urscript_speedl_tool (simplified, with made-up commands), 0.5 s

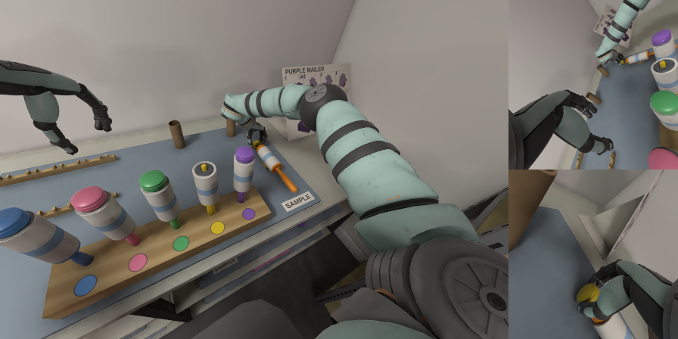R 52 443 558, 9 99 -11, 80 0 60, 32, tips 13 18 104, 18 63 105, 3 62 105. L -247 188 225, 0 100 -2, -16 -2 -99, 49, tips 13 -8 105, 18 -70 105, 3 -70 105. Base. Head -29 37. Camera 1303, 7 73 68, 100 -10 0

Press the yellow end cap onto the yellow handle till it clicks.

right: speedl(in_tool([0.005, -0.027, -0.034, 0.07, 0.19, -0.23]), a=5)
right: rq_move(200)
right: set_thumb([0.000, 0.000, 0.000])
right: set_index([0.000, 0.000, 0.000])
right: set_middle([0.000, 0.000, 0.000])
left: speedl(in_tool([0.000, 0.000, 0.000, 0.00, 0.00, 0.00]), a=5)
left: rq_move(100)
left: set_thumb([0.000, 0.000, 0.000])
left: set_index([0.000, 0.000, 0.000])
left: set_middle([0.000, 0.000, 0.000])
set_base([0.000, 0.000, 0.000])
set_head([0.00, 0.00])
